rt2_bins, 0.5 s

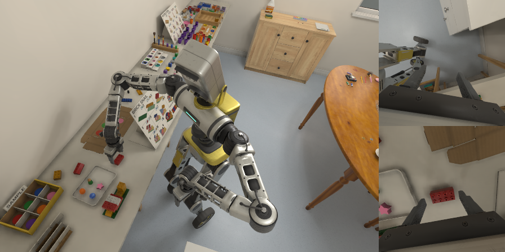R 410 -249 827, 0 0 -100, -85 -53 0, 79. L 279 211 947, 0 0 -100, 100 7 0, 74. Base. Camera 588 495 1892, -47 -49 -74, -79 61 10

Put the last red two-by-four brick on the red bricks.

0 128 128 107 128 128 128 71 128 128 128 128 128 128 82 128 128 128
